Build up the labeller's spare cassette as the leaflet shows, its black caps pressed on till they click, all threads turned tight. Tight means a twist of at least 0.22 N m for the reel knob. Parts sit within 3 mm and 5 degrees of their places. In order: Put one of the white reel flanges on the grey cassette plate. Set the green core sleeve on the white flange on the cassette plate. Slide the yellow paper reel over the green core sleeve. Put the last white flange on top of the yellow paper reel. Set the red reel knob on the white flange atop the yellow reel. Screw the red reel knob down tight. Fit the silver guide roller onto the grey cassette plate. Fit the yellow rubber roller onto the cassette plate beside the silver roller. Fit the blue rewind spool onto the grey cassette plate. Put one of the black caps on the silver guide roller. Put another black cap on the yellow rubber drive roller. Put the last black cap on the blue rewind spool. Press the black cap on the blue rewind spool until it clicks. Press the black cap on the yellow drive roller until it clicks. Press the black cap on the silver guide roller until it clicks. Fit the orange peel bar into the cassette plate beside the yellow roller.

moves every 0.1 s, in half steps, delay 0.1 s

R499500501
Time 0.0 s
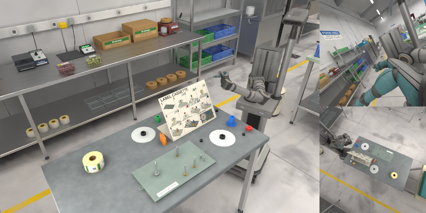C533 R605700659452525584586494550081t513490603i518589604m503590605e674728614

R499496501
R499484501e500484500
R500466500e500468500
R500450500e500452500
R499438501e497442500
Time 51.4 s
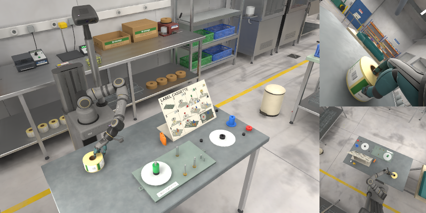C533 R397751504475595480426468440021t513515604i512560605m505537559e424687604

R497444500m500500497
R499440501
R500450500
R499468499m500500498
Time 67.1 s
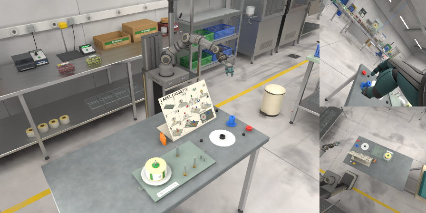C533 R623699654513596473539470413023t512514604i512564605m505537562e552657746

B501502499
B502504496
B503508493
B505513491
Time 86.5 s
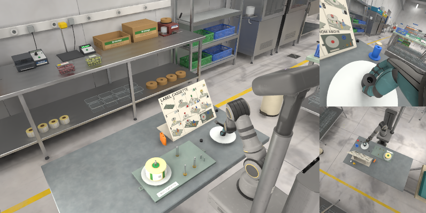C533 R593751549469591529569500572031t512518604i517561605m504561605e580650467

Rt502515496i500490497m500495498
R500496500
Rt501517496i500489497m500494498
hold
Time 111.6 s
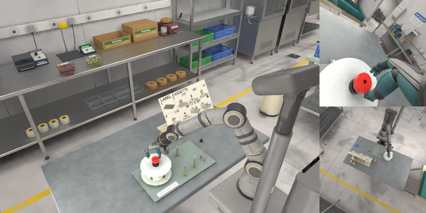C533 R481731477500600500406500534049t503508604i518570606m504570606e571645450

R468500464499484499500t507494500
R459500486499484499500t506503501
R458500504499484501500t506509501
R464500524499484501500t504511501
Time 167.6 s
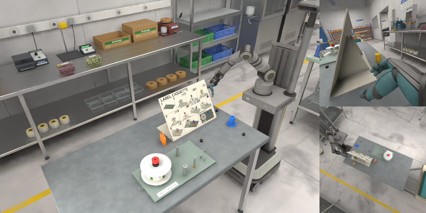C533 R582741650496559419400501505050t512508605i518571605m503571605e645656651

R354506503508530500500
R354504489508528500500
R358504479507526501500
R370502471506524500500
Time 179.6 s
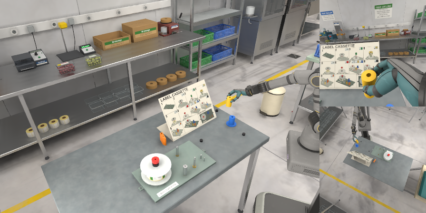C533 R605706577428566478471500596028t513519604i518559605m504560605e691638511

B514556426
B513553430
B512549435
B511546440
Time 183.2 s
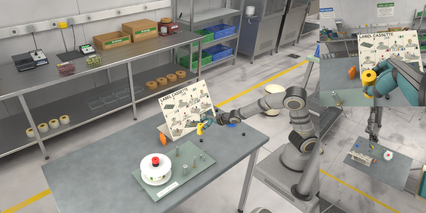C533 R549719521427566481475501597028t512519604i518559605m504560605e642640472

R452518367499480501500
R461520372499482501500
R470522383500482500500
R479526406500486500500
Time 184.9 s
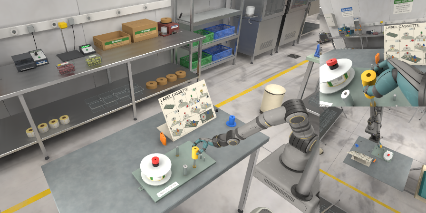C533 R538729486432566469459501591028t512518604i517559605m503560605e635646455

R502518504
R502520504503502500500
R503522503
R501524501
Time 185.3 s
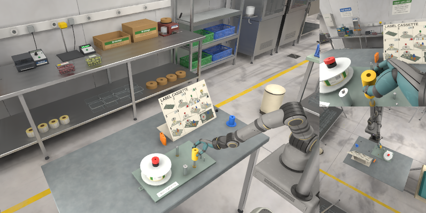C533 R538733486431566471460499592028t512518604i517559605m503560605e633648454

R501532501
R500540503
R503548503
R503548503t501519496i500488497
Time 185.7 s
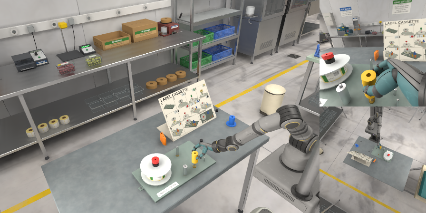C533 R538739486431566471460499592028t513518604i517559605m503560605e630651452

R501546501e470532485
R501540501e474530487
R501528501
R501518501
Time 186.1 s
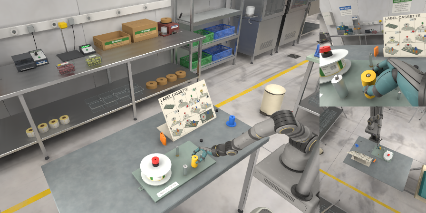C533 R538747486431567471460499592028t512518605i517558605m503560605e624656451

hold
hold
hold
Rt500510498i500494499m500497499
Rt499500500i500499500m500499500
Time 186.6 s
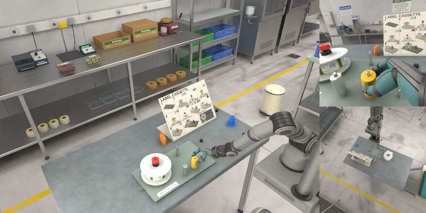C533 R538748486431566471460499592028t513518605i518558605m503560605e623658450

Rt500499500i500501500m500501500
Rt500498500i500502500m500501500
Rt500498500i500502500m500502500
Rt500497500i500502500m500503500
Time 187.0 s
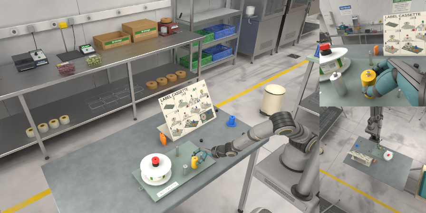C533 R538748486431567471460499592032t513516605i518561605m503561605e623658450

Rt500494500i500506500m500507500
Rt500495500m500505500
Rt500497500
Ri500502500
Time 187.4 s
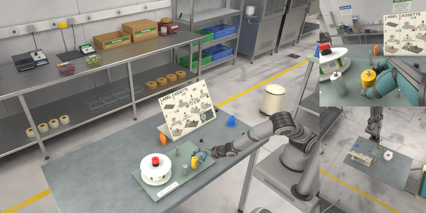C533 R538748486431567471460499592043t512511605i518566605m503567605e623658450

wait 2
R503498503
hold
R509490505
R516480509
R529464519500502500500
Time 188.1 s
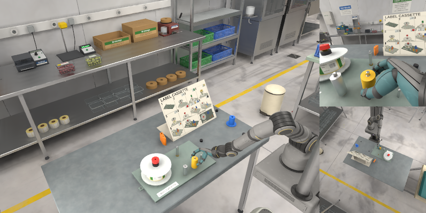C533 R539748486431567471460499592044t512510605i518567605m503567605e623657451

R542450534500506500500
R548446557500512500500i500501500m500501500
R548456584501522499500
R546472609500530497500t500499500i500502500m500502500
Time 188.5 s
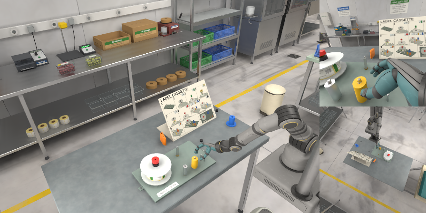C533 R545740491430566473463499593044t512510605i518567605m503567605e630650454

R546486623501536496500e500496517
R552494632500540494500e489504514
R557498631501542496500i500501500e485508513
R563500628500542497500t500498500i500501500m500501500e483508515
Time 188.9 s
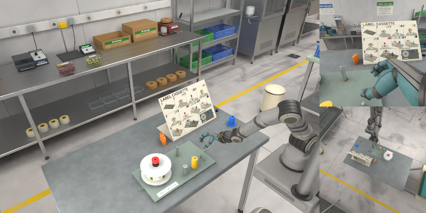C533 R553737511428568487482499598047t512510605i518569605m503569605e631648458

R569500625500542497500i500501500
R576500621498542496500i500502500m500502500
R581500618500542494500
R588500614500542494500t500499499
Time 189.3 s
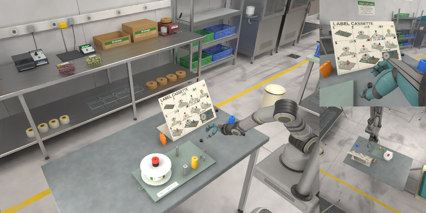C533 R564737534428570505507500600049t512508605i518570605m503570605e629649461

R594498608498542496500
R601498603498542496500t500498500i500501500m500501500
R605500599498542496500
R610500593498542496500i500502500m500502500
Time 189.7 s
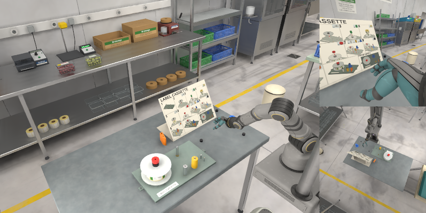C533 R580737553434572522531500595051t512507604i518571605m503571605e626650466

R613500587498542496500
R617500580498542496500t500499500
R620502574497542494500
R615508565497540497500
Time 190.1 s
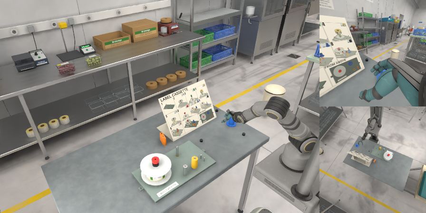C533 R600737569443573536554500584054t512506605i518573605m503573605e624652471

R605520552497536497500
R582526539499528499500e475528532
R556528525499518499500
R531522513499510499500
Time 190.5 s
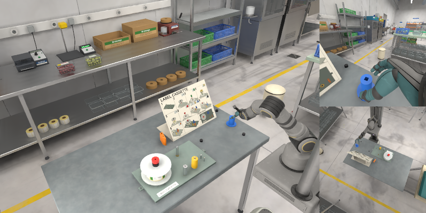C533 R618740579453575547571500571055t512505605i518573605m503573605e621655478

hold
hold
hold
hold
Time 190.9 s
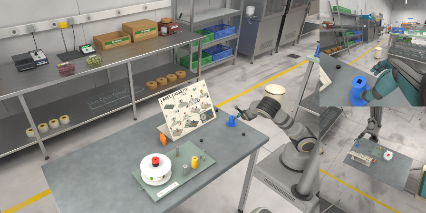C533 R622743580455575548574500568055t512505605i518573605m503573605e620657480

R497504506
R495512509
R489522514
R485530519
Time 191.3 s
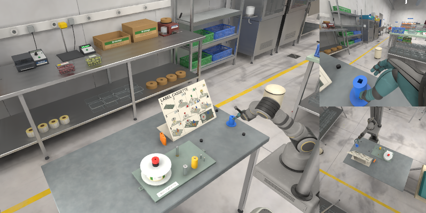C533 R622744581455575548574500568055t512505605i518573605m503573605e619658481

R481536523
R481538523
R485530519
R489522514
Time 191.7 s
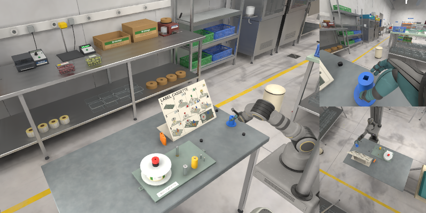C533 R619750585455575548574500568055t512505605i518573605m503573605e616663484

R493512507
hold
hold
Rt500502500i500497500m500497500
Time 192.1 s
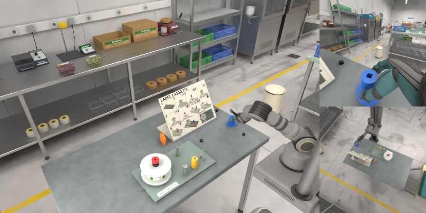C533 R617752586455575548574500568055t512505605i518573605m503573605e614666486

Rt500508500i500492500m500492500
Rt500511500i500488500m500488500
Rt500511500i500488500m500488500
Rt500510500i500495500m500495500
Rt501500500i500499500m500501500
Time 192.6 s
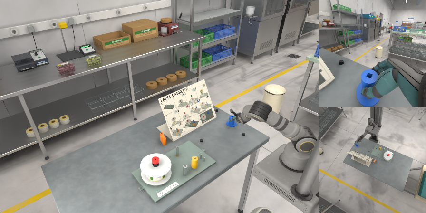C533 R617752586455575548574500568036t512514605i518563606m503563605e614666486

Rt501508498i499495499m500499499
Rt501515497i499490498m501495499
R501498501t501520495i499486497m501493498
R501492501
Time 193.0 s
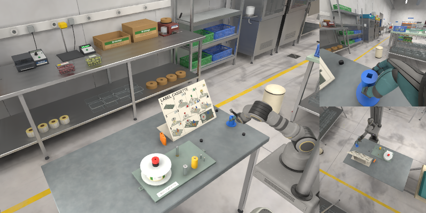C533 R617752586455575548574500568034t513515604i518562605m503562605e614666486

R501480501t502521495i500485496m500491498
R501462501t502520495
R500448500
R500444500m500492498
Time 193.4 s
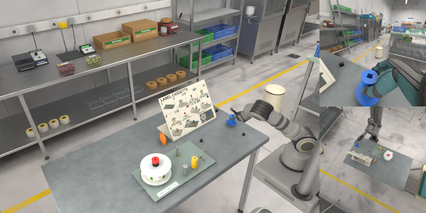C533 R617748586455575548574500568033t512515604i518561605m503562605e615665485

R500454500
R501472501
hold
R501496501
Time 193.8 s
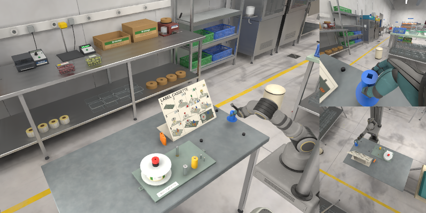C533 R617741586455575548574500568033t512515604i518561605m503561605e618660482

hold
hold
R487496493500494500500
R468492484500488500500
R438486469500478500500
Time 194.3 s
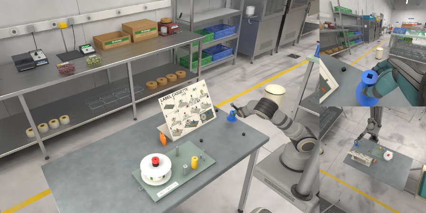C533 R616741585455575547572500569033t512515604i518561605m503561605e618660482

R414482454500468500500
R395480442499460499500
R385478435499458499500
R383478431499456499500
